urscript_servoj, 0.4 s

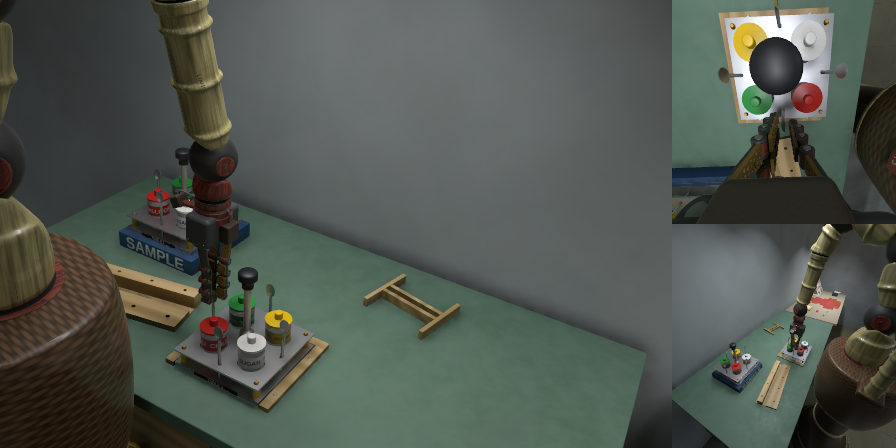R joints 6 8 50 109 7 12 67, 403 -28 126, -1 3 -100, -98 -18 0, 16. Torso joints 387. Base. Camera -297 -838 896, 69 52 -50, 64 -77 8
servoj([0.0981, 0.1469, 0.8750, 1.9091, 0.1237, 0.2173, 1.1744])
rq_move(224)
set_torso([0.387])
set_base([0.000, 0.000, 0.0000])

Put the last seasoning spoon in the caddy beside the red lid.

servoj([0.0982, 0.0948, 0.8389, 1.9476, 0.1028, 0.2660, 1.1959])
set_base([0.000, 0.000, 0.0002])
